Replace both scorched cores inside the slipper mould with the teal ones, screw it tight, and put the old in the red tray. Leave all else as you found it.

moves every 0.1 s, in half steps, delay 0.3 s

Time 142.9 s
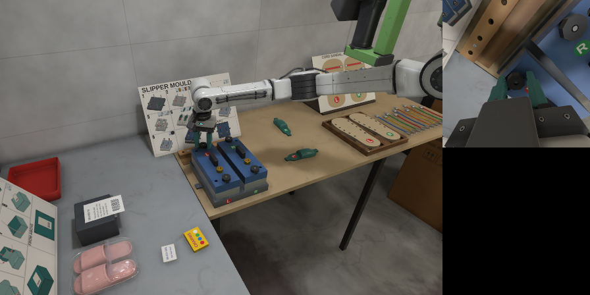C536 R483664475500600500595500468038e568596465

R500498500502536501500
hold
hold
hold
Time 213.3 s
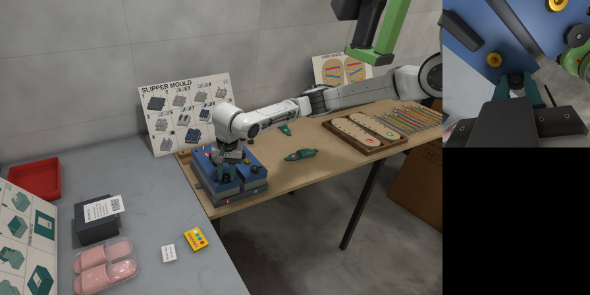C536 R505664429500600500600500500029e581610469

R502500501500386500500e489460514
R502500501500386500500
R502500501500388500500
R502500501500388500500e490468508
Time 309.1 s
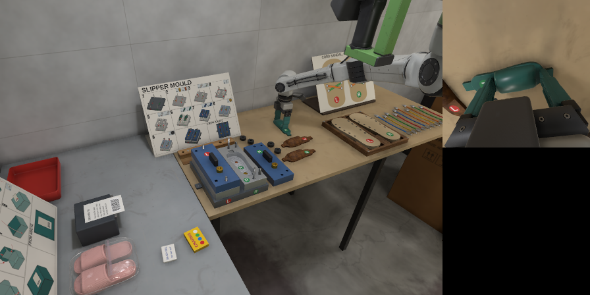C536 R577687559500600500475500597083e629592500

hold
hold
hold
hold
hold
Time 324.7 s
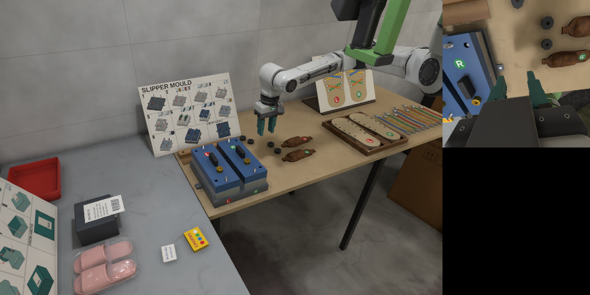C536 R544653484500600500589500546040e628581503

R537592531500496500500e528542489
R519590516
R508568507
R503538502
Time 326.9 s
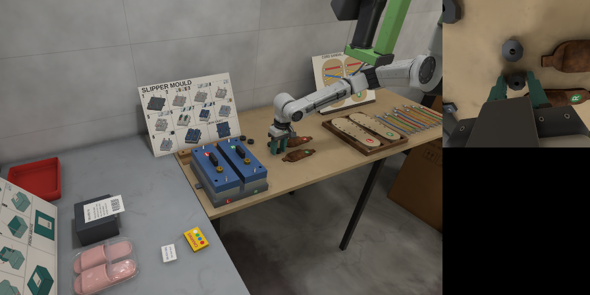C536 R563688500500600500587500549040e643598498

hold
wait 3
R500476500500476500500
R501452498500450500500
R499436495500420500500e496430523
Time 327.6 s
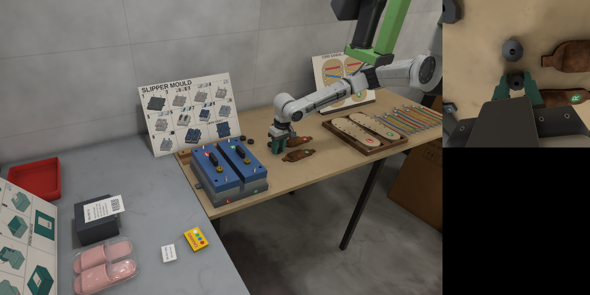C536 R563688500500600500587500549029e643598498

R494430490500398500500e486420524
R490428482498388499500e481416521
R486432476498384499500e479420516
R483438466500384500500e471426510
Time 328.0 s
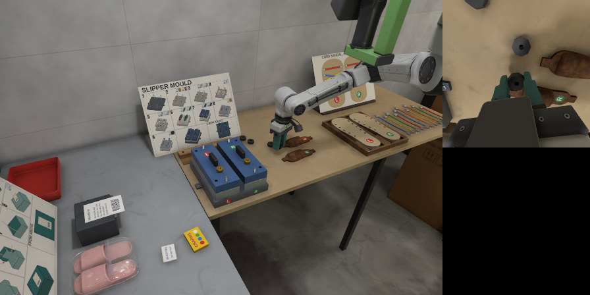C536 R563680499500600500565500576029e643589501

R478444459501384498500
R473452451500384500500
R470460445500384500500e456454500
R468470439500384500500
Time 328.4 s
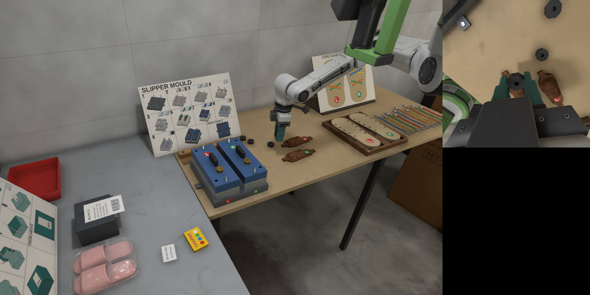C536 R560666494500600500486500599029e639572504

R468478437500384500500
R468486437500384500500e441474490
R466492436500386500500e435478487
R464496435500386500500e436484486
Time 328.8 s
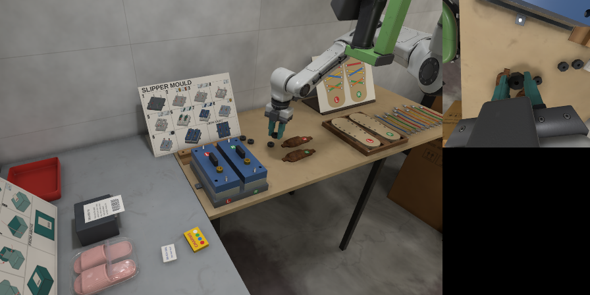C536 R554657483500600500415500553029e629562505

R464498435500384500500e436488483
R464498435500384500500e433486479
R464500435500384500500e433488476
R466502436500384500500e435490473
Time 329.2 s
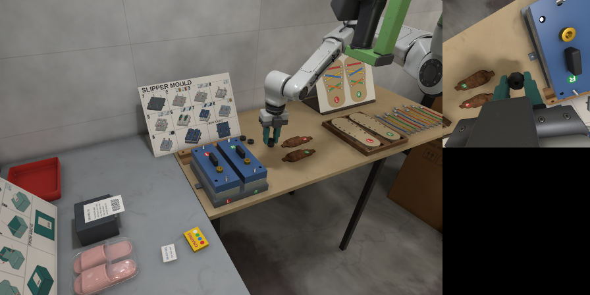C536 R546655469500600500404500470029e616558502

R466504436500384500500e436492471
R464504435500384500500e434494466
R465506437500390500500e437496465
R476514451500410500500e450506470
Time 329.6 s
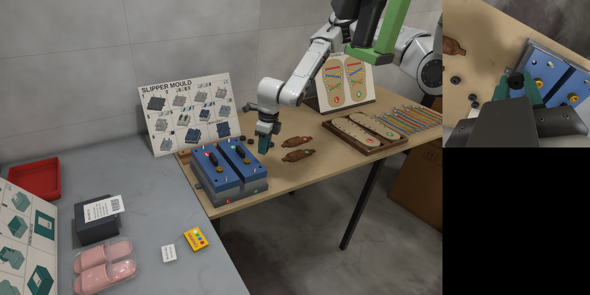C536 R539655455500600500461500408029e601555497

R484516467499436502500e469506482
R491514483497466501500e486510492
R496504495500488500500
hold
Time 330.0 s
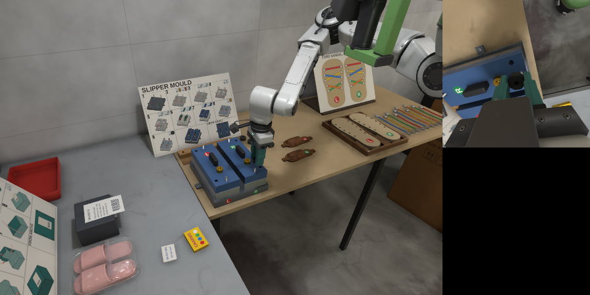C536 R532657443500600501538500407029e588554490

R500498500500500500500
hold
hold
hold
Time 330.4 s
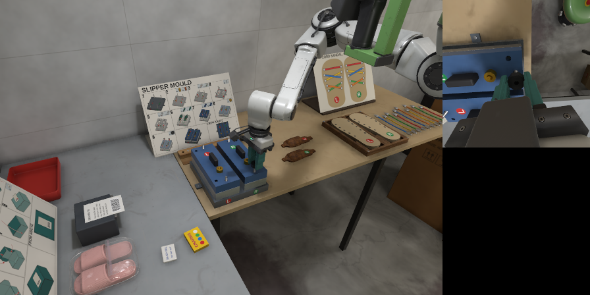C536 R530659440500600500552500415029e586556489

R502502501
R502504501
R502508501
R501510498
R501510498
R500510500
R500510500
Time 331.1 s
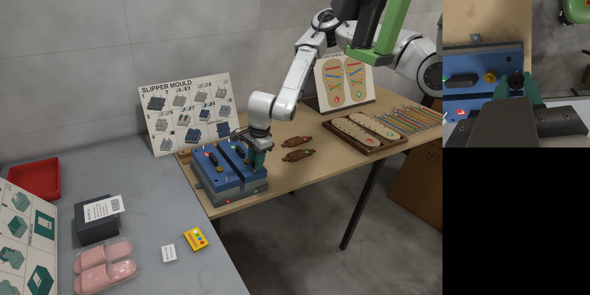C536 R531660441500600500552500414029e586556489

R500512500
R500510500
R503506499
hold
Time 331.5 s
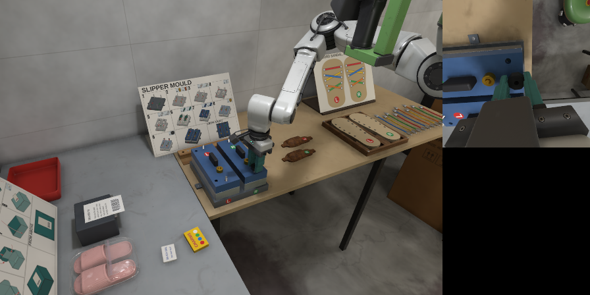C536 R531662441500600500552500414029e586558489

hold
R502504501500548500500
R502502501500598500500e511522509
R502502501500618500500
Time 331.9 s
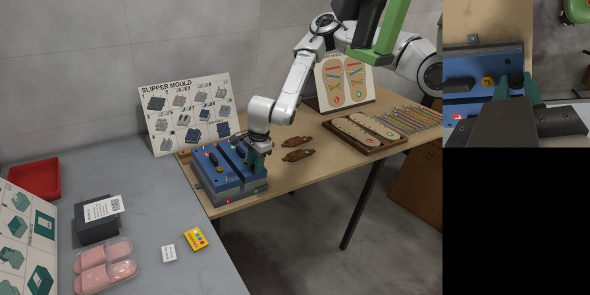C536 R530663441500600500552500415029e586559489

R502502501500618500500
R502502501500618500500e514532508
R502502501500620500500
R502502501500620500500e515534506
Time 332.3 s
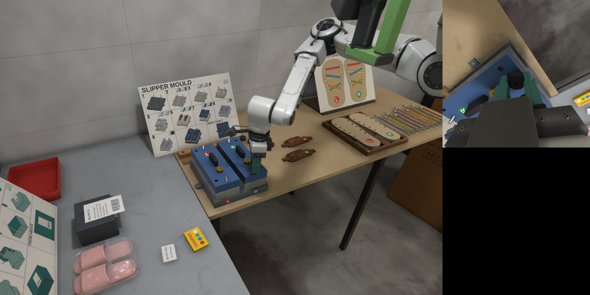C536 R530663441500600500487500401029e587563490

R502502501500618500500
R502502501500618500500e516536505
R502502501500620500500
R502502501500620500500e515538502
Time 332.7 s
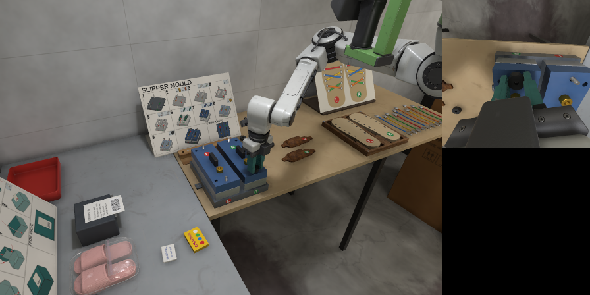C536 R530663441500600500415500447029e590570492

R502502501500618500500
R502502501500618500500e516540500
R502502501500620500500
R502502501500620500500e517540499
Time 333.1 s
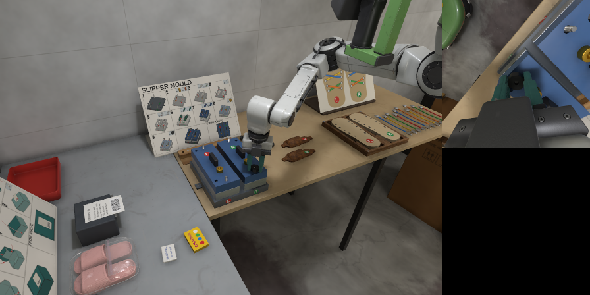C536 R530663441500600500405500531029e594578493

R502502501500618500500
R502502501500618500500
R502502501500618500500e518548492
R502502501500620500500
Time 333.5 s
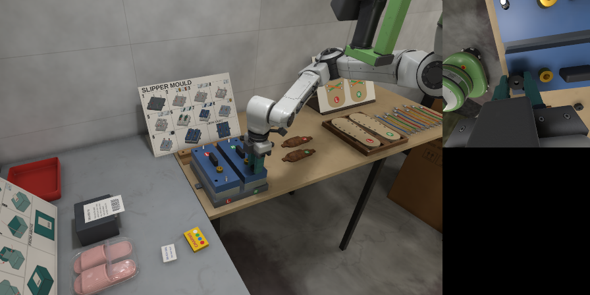C536 R530663441500600500463500593029e597587492

R502502501500620500500e517548487
R502502501500618500500
R502502501500618500500e518552481
R502502501500618500500
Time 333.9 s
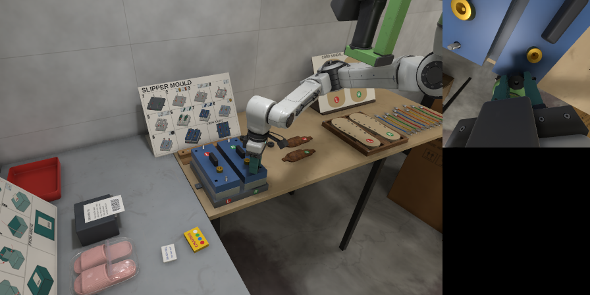C536 R530663441500600500548500587029e600597490

R502502501500614500510e514550476
R502500501500592500509
R502500501500564500500
R502498501500534500500
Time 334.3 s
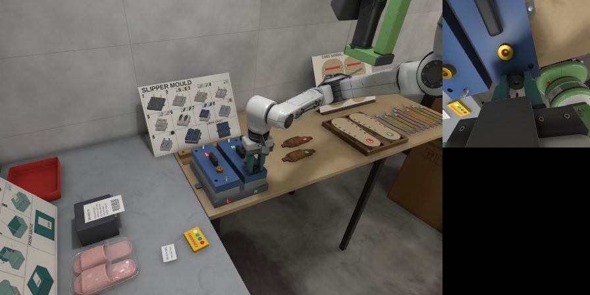C536 R530663441500600500598500520029e603608486

hold
hold
hold
hold
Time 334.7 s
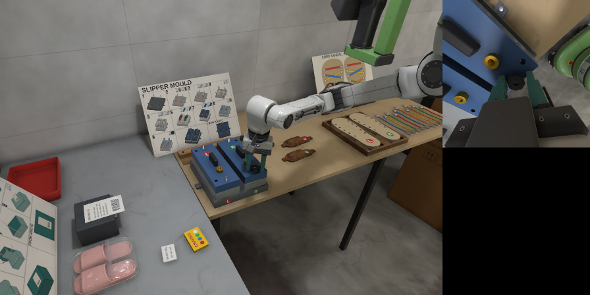C536 R531663441500600500598500479038e605615482

hold
R501500498500450500500e493472517
R501500498500400500500
R500500500500382500500e485444529
R500500500500380500500
R500498500500380500500
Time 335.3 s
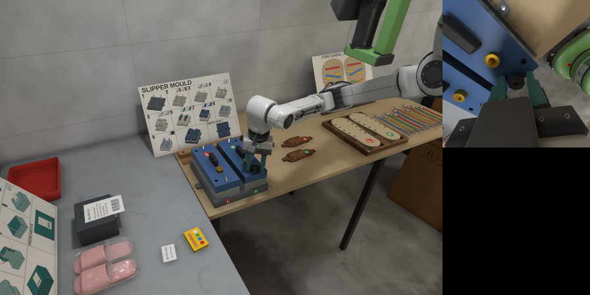C536 R531663441500600500599500484038e605612484

R500498500500380500500e484448519
R500500500500380500500
R500500500500380500500e484450511
R500500500500380500500
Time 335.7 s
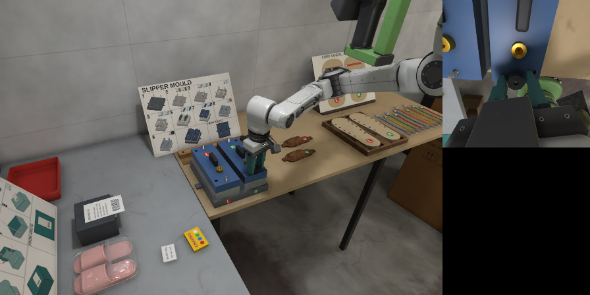C536 R531663441500600500576500565038e602601489

R500500500500380500500e483450509
R501500498500380500500
R498498499500380500500
R500498500501380498500e483458501
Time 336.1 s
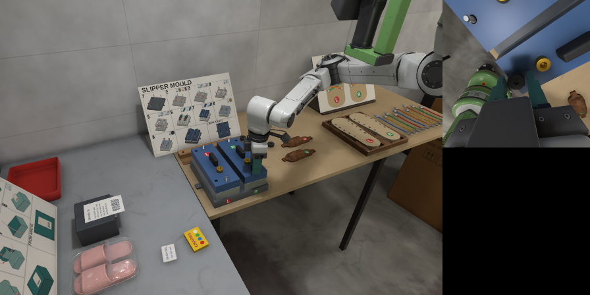C536 R530663441500600500485500599038e598591492

R500498500500380500500
R500500500500380500500e486456501
R500500500500380500500
R500498500500380500500
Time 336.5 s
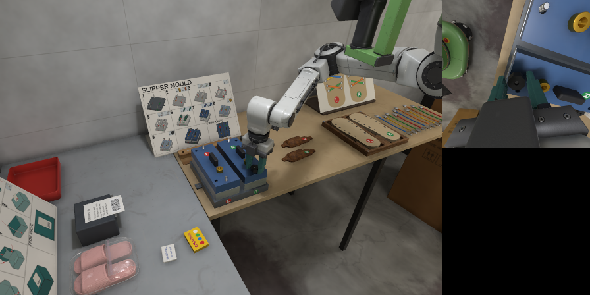C536 R530664441500600500420500559038e595581493

R500500500500380500500e484462495
R500500500500380500500
R500498500500380500500
R500498500500380500500e482466492
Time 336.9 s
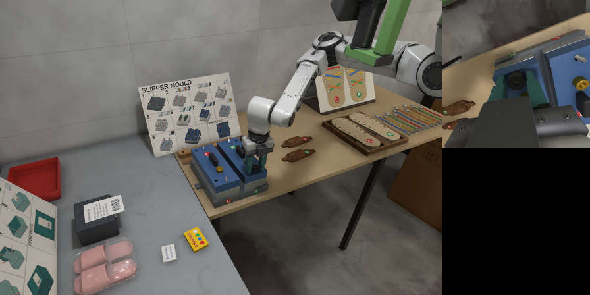C536 R530664441500600500407500464038e591573492

R501500498500380500500
R500500500500380500500
R500500500500384500482e484470488
R498500499500400500500
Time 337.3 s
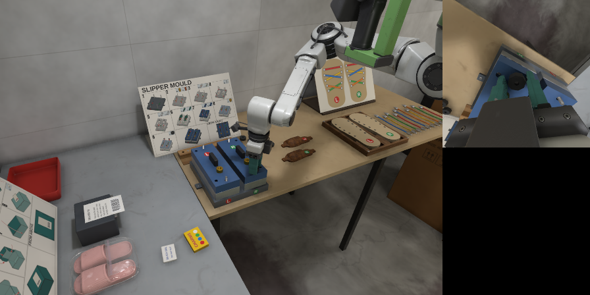C536 R530664441500600500470500405038e588565491

R500498500500424500500
R502500501500458500500
R500498500
hold
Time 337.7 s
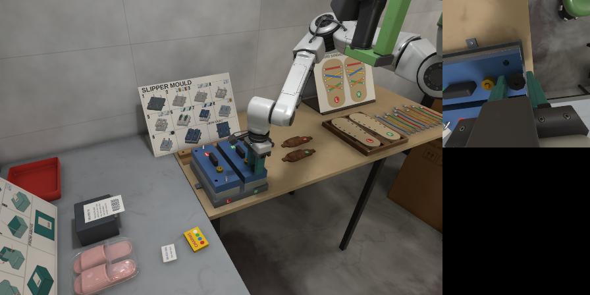C536 R530664441500600500551500414038e585559489

hold
hold
hold
R500498500500550500500e503510502
R500498500500600500500
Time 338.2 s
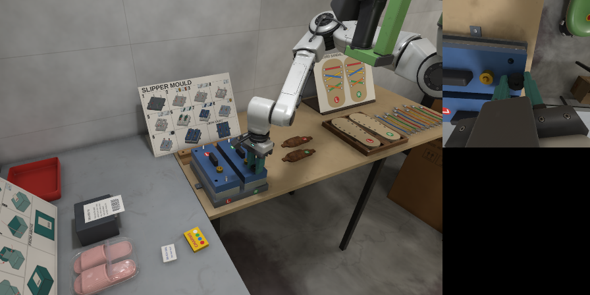C536 R530664441500600500566500425029e585558488

R500498500500618500500e513528510
R500498500500620500500
R500500500500620500500e512530507
R500498500500620500500
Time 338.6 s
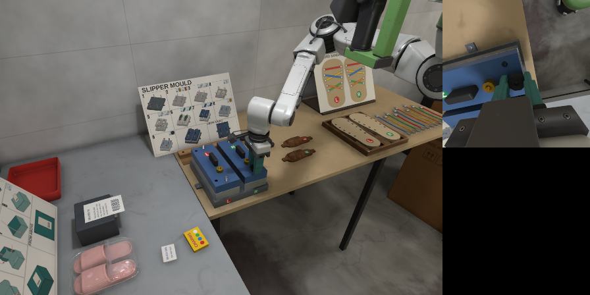C536 R530664441500600500524500403029e586561489

R500500500500620500500e513534505
R500500500500620500500
R500500500500620500500e515530506
R500500500500620500500
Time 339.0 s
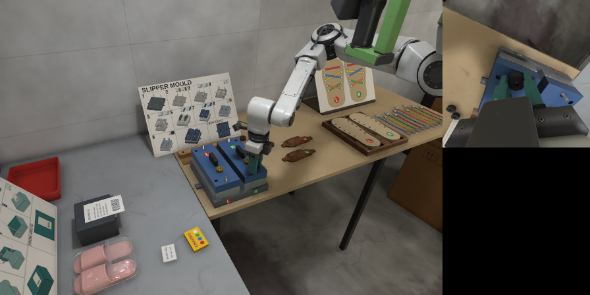C536 R530664441500600500440500420029e589568491

R500500500500620500500
R500500500500622500500e515536502
R500500500500622500500
R500500500500620500500
